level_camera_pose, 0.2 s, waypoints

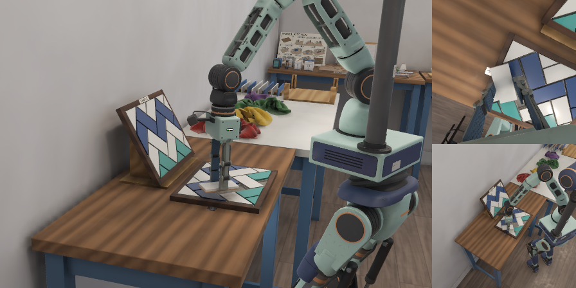R 29 485 1295, -1 100 -1, -41 1 91, 47. Base. Camera 554, 1 29 96, 100 -4 0
R507621574499600499459501591047 B500500500

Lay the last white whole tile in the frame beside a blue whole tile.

R513622584500600499453501588042
